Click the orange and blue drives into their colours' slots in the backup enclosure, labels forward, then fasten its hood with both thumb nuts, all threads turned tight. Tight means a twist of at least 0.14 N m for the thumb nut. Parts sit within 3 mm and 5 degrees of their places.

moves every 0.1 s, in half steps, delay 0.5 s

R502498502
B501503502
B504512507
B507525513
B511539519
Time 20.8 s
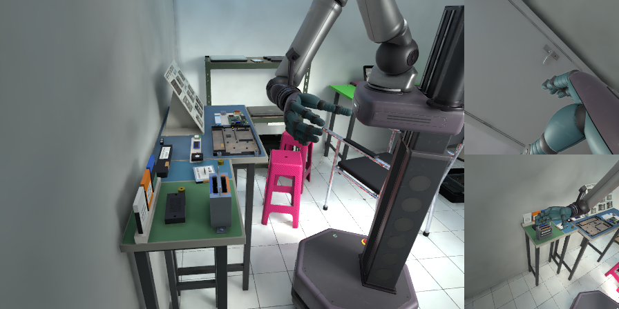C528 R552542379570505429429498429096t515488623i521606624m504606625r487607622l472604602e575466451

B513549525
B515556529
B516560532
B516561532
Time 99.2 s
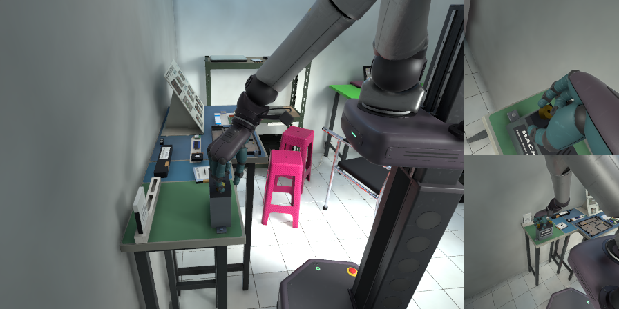C528 R501588390500600499426499433018t515525624i515572626m506543574r491540566l479539559e563472372

R524498450i500501501
R538498450e545488475
R548498465
R562498501t505505500
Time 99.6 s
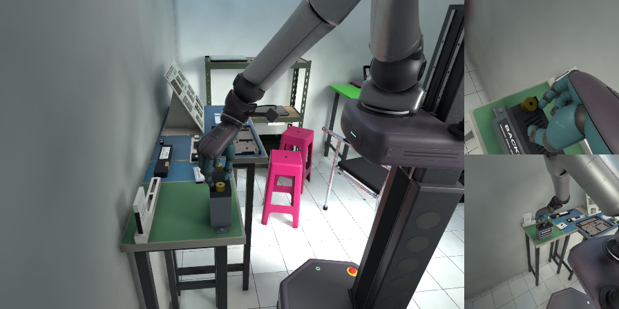C528 R495588395500600499426500433017t515525624i515569625m506544574r491540566l479539559e557474374

R550498536t503505500
R514498552t501501500
R480498552
R466500555t499500500e456520515
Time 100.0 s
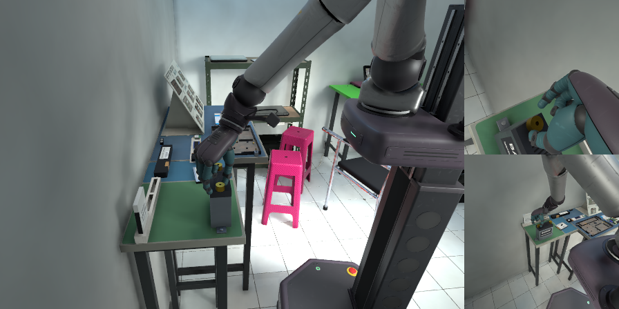C528 R495588387500600500426500433022t512519625i515569626m506544574r491540566l479539559e561473371

R457500542
R445500506i500493499
R455500469i500493499
R487498452i500498500
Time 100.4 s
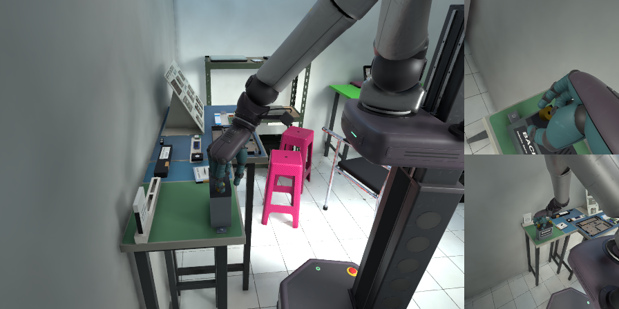C528 R502588389500600500426500433017t516525625i515569626m506544574r491540566l479539559e563471371

R522498450i500500499
R538498448i500501500
R548498465t503501500e542486480
R564498501t508504500e531486489
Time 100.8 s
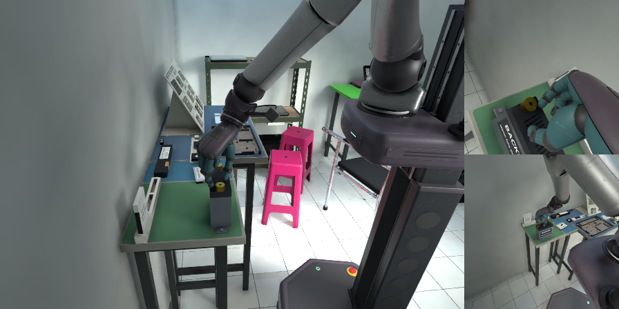C528 R495588395500600499426500433017t515525625i515570626m506544574r491540566l479539559e557474373

R553498532t510507500
R517498550t503502500
R480500552t499500500
R466500555
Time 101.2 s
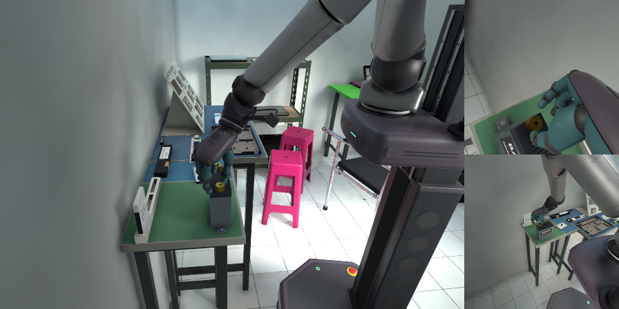C528 R494588388500600500426500433020t509521625i515569625m506544574r491540566l479539559e561474371

R453500543
R436500513
R446500480i498492499e493518489
R487498454e521504478
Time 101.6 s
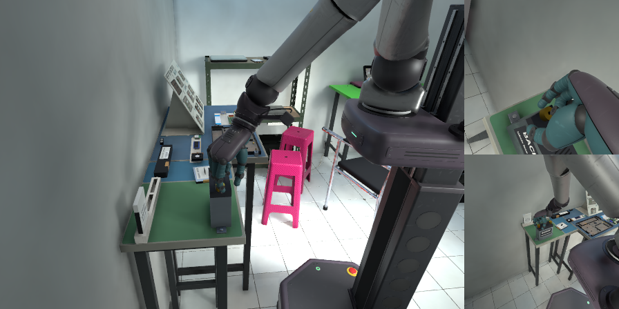C528 R501588390500600499426499433017t517525625i516569626m506544574r491540566l479539559e564472371

R524498448i500499500
R540496448
R548498465
R564498499t509503500
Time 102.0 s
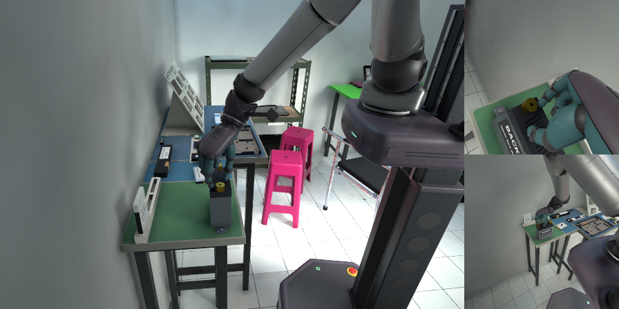C528 R493588395500600499426500433018t515524625i515570626m506544574r491540566l479539559e557474374

R555500530t513506500e510490503
R517498550t504503500
R480498552t499501500
R466500555t498500500
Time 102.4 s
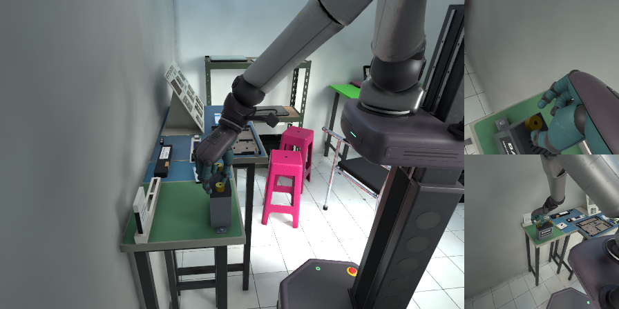C528 R495588387500600500426500433021t506520624i515569626m506544574r491540566l479539559e561474371

R455498543
R434498515
R435498489e491518489
R480502462i497496499
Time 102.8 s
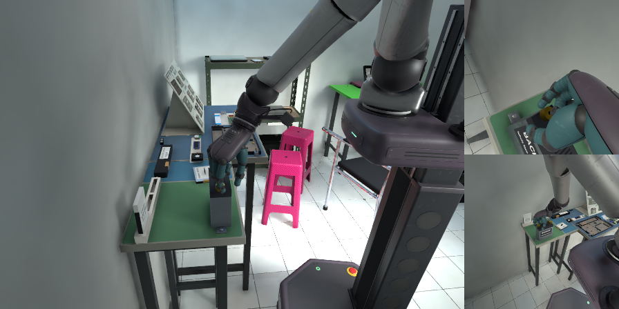C528 R502588390500600499426500433017t517525624i516569626m506544574r491540566l479539559e564472371

R522498448i499499500
R542498446
R534498465
R522498502t510501501
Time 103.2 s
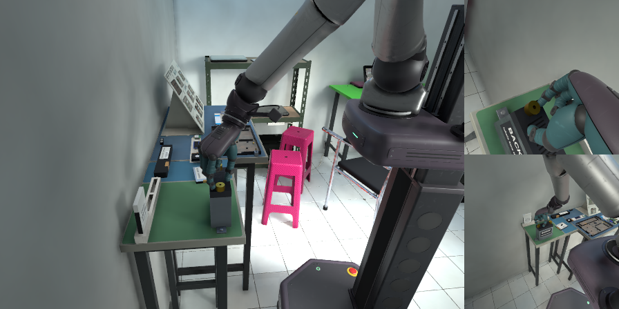C528 R496588394500600499427500432018t516525624i517572626m506544574r491540566l479539559e558474373

R513498526t516504501
R505498531t513507500
Rt503503500
Rt498500500
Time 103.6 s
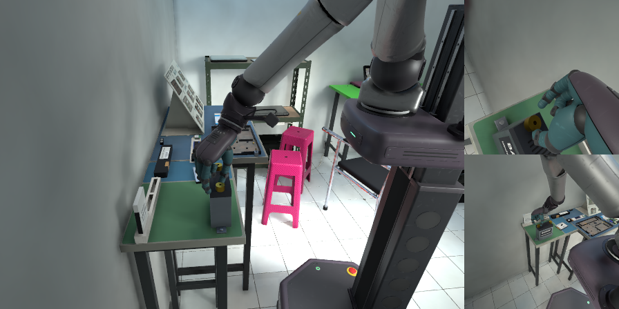C528 R494588388500600500426500433019t503522624i515569626m506544574r491540566l479539559e561474371

Rt496499500
hold
hold
hold
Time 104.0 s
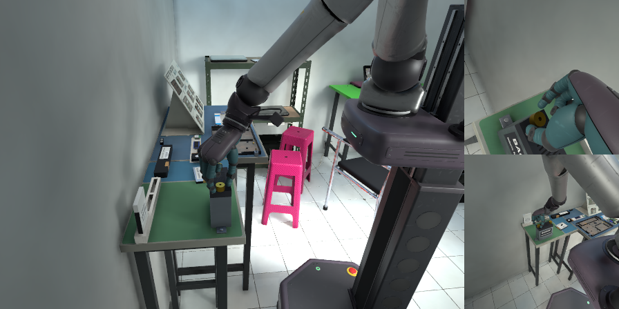C528 R497588389500600500426500433017t518524625i515569626m506544574r491540566l479539559e561473371

hold
R502498502
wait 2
R500500504500494500500t500506500i501493500
R500500504502488500500
R500500504502484500500t500506500i501493500e490510499
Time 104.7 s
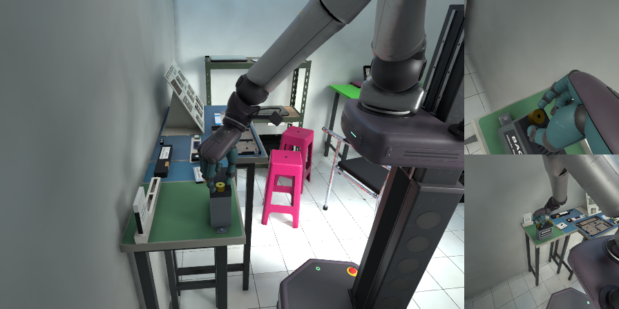C528 R496588390500600500426500433017t515524625i515569626m506544574r491540566l479539559e561473372

R502498502500484500500t500505500i500493500
Rt500508498i501490497r500500499
R502498502500494502500t502522492i504476490m500500497r500500497l500500498
Rt504535484i507465481
R504498502500502500500t504537482i507463480m500500497r500500497l501500497
R504498500500514500500t504537481i507462479m500500497r500500497
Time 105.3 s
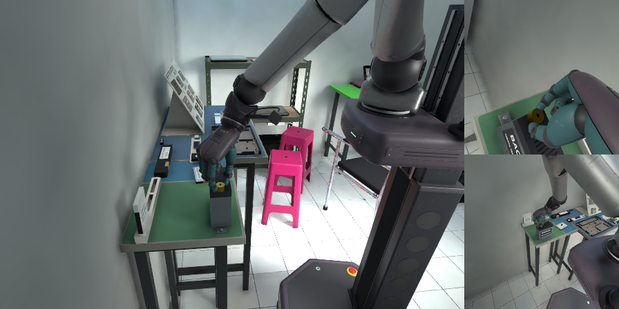C528 R496588390500600500430500428009t515529625i516564626m506544574r491540566l479539559e559474372

R504498500498528500500t504537482m500500497l501501498
R504498498500540500500m500500497r500500497l500501498
R504498498500546500500i507462479m500500497l500500498e536492482
R504498498500548500500t507537482m500500497r499500497l500500498
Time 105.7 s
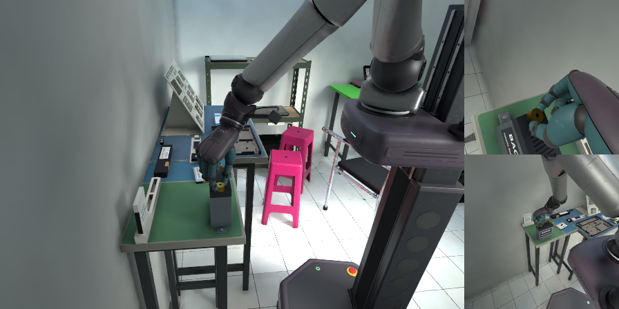C528 R496588390499600500433500426006t515532624i516561626m506544572r491540564l478539557e559475372

R504498500500548500500
R504498500500548500500t511537482m500500497r500501498l500501498
R504498500500548500500
R504496500500548500500e536494482
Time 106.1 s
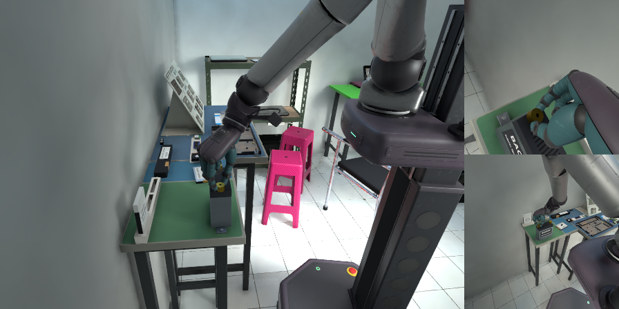C528 R496588390500600500424500434005t513532624i516561626m506544568r491540561l479540555e561474371

R504496500500548500500t516536482m500501498r499501499l500501499
R504496502500548500500
R504498502500546500500t519537482i506464480m500501499r499501499
R504498504502534500500
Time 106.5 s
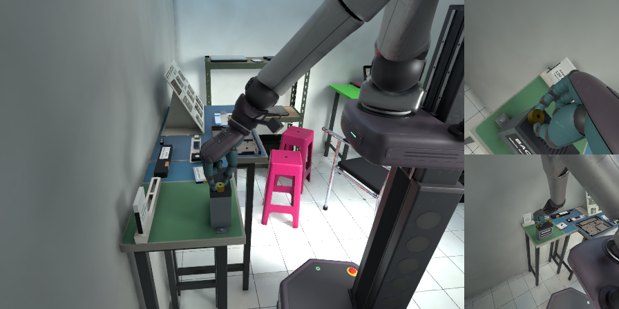C528 R496588390500600500409500460004t508533623i517560626m507544565r490540558l479541552e567472369

Rt520537481r500502499
R504496504502508500500
Rt522537481i506465480
Rt523538480
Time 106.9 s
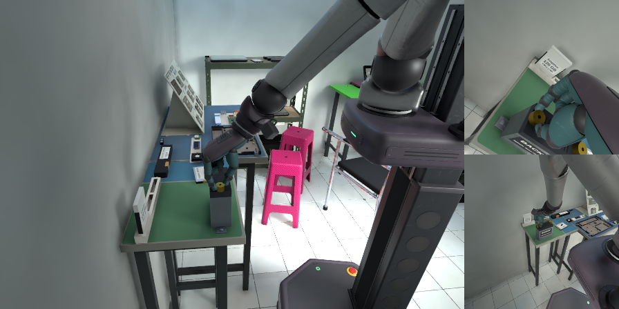C528 R496588390500600500401500485004t506533623i517560625m507545562r490541557l478542551e572471366

hold
Rt514520493i502481492
Rt499500500i500499500
Rt500498500i500502500
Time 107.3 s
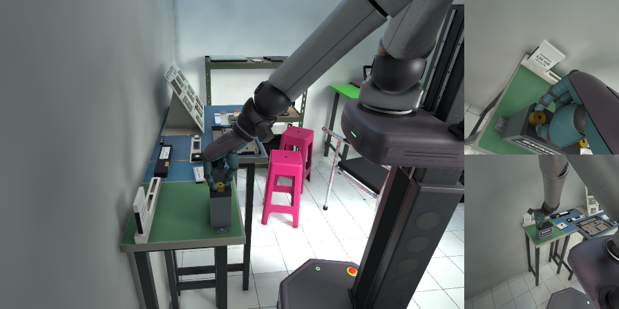C528 R496588389500600500400500496004t505533623i518559625m507545562r490543556l478542551e574470366

R504496504t500496500i499504500
R502496504t504490500i498509499m500499503r500499502l500499501
R502496504t508491501i498509499m500499506r500497503l500500503
R502494502t508495501i498506499r500499505l500499504
R502492500t506500501i498501500m500500506r500499503l501497504
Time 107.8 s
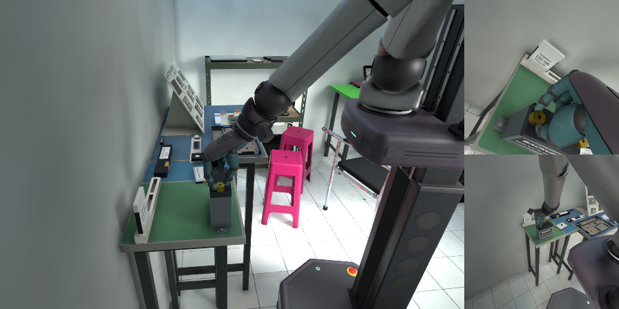C528 R496588390500600500400500496005t505533623i518560626m507545562r490543556l478542551e574470366

R502488502t503501501m500500506r500500502l501498505
R502484502t502501500r500500502
R502484502i500499500m500500503r500500502
Rr500500502l500500502
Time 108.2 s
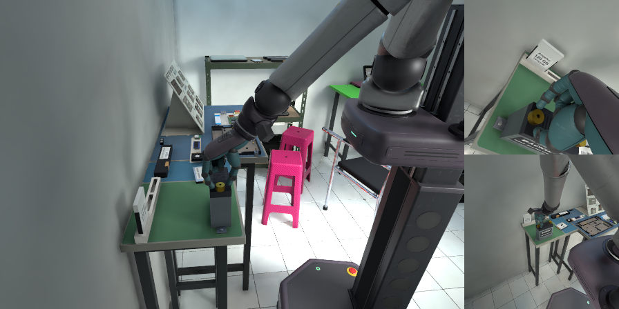C528 R496588390500600500400500496015t506526623i517567625m507544564r490542557l478541552e574469366

Rt501500500r500500502
Rr500500502
Rr500500502
hold
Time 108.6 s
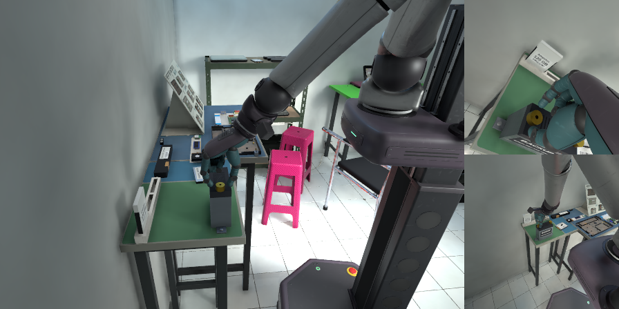C528 R496586390500600500400500496018t514524624i515570625m507544573r490541562l479539558e574468368

R504496502500500502500
R506482503497500510500
R508468503494500517500
R514454504491500525500
R517446508489500529500
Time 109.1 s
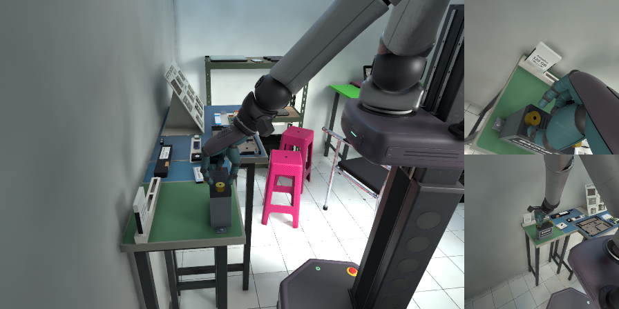C528 R496585390500600500400500496018t515524624i515570625m507544574r490541565l478539560e575466369

R525444511489500529500e571522459
R533446514491500525500e570514471
R541456515494500521500e565512475
R543466515494500517500e557512480
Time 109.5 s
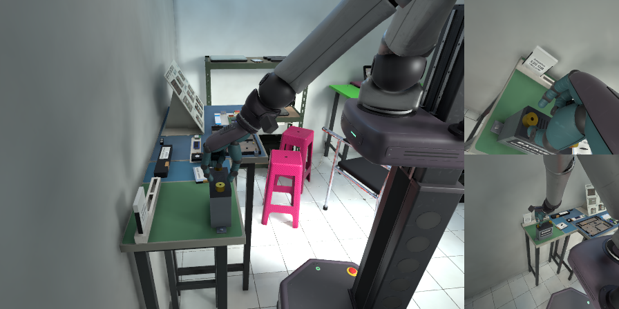C528 R497582390495600499400494496018t515524624i515570625m507544574r490541565l478539560e578467367

R533480512
R519490508497500506500
hold
R502498504
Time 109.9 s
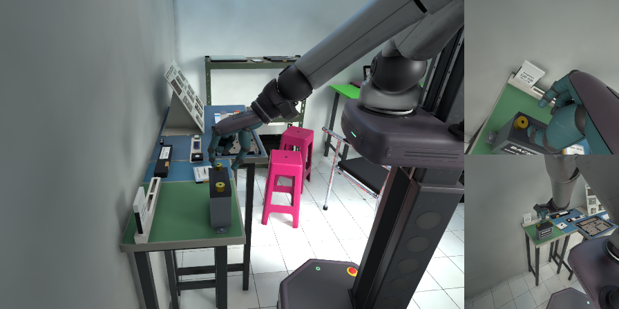C528 R499574391481598494402481497018t515524624i515570625m507544574r490541565l478539560e589470361

hold
hold
hold
hold
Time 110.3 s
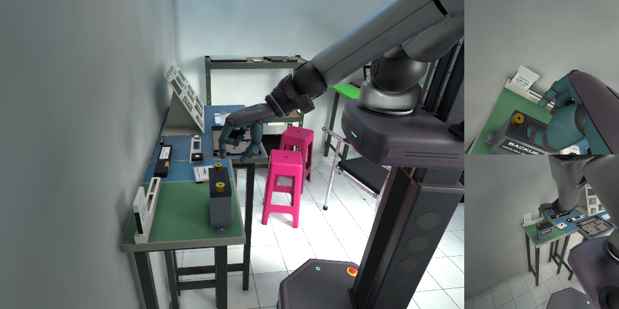C528 R505570392473596491404473498018t515524624i515570625m507544574r490541565l478539560e596472358

hold
hold
hold
hold
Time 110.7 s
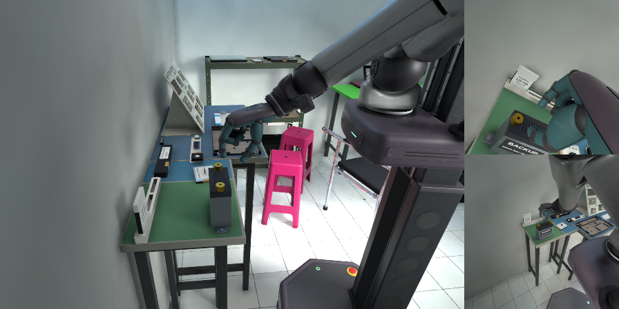C528 R504570393473596491404473498018t515524624i515570625m507544574r490541565l478539560e596471358

hold
hold
hold
hold
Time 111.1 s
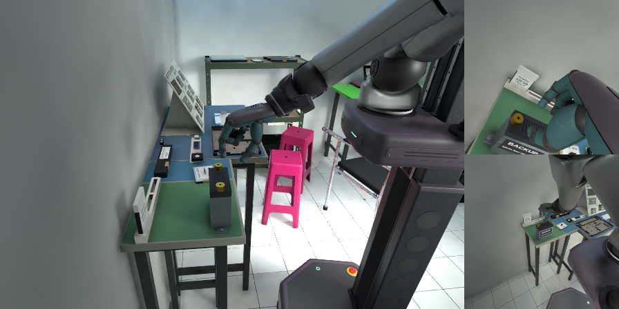C528 R504570393473596491404473498018t515524624i515570625m507544574r490541565l478539560e596471358

done
